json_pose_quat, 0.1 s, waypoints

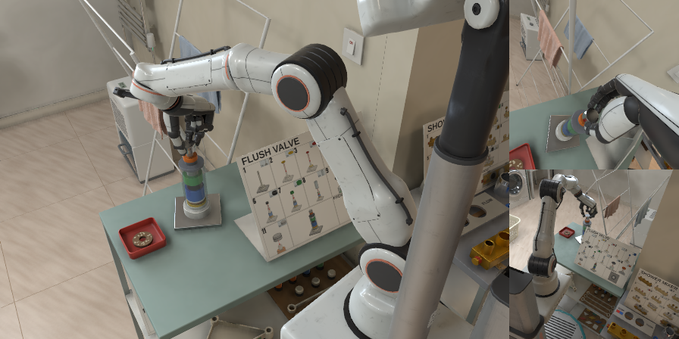R 724 19 265, 1 0 -100, 43 -90 0, 32, tips 21 40 176, 34 94 178, 9 93 178, -14 61 79, -31 60 72. Base. Camera -233 575 1035, 60 -50 -62, -65 -76 -3
{"arm": {"position": [0.724, 0.019, 0.265], "rotation": [0.001, -0.976, -0.220, -0.004], "gripper": 0.032, "thumb": [0.021, 0.040, 0.176], "index": [0.034, 0.094, 0.178], "middle": [0.009, 0.093, 0.178], "ring": [-0.014, 0.061, 0.079], "little": [-0.031, 0.060, 0.072]}, "base": [0.000, 0.000, 0.000]}

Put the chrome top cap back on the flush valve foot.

{"arm": {"position": [0.724, 0.019, 0.261], "rotation": [0.002, -0.975, -0.220, -0.005], "gripper": 0.019, "thumb": [0.023, 0.072, 0.166], "index": [0.031, 0.079, 0.173], "middle": [0.008, 0.078, 0.171], "ring": [-0.015, 0.061, 0.079], "little": [-0.030, 0.059, 0.072]}}
